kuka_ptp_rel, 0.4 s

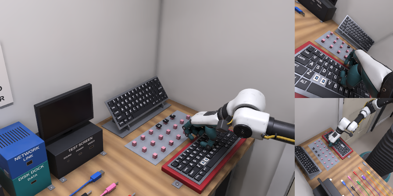R joints -10 42 105 27 -49 20, 430 -430 824, 9 -1 -100, 99 -10 9, 13, tips 17 27 106, 17 67 108, 6 44 74, -9 40 66, -21 39 59. Torso joints 377. Base. Camera 202 226 1360, 47 -73 -49, -82 -56 5

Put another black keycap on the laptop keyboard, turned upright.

PTP_REL {A1 8.65, A2 -2.69, A3 -4.06, A4 2.47, A5 -6.30, A6 -5.52}
GRIP(12.8)
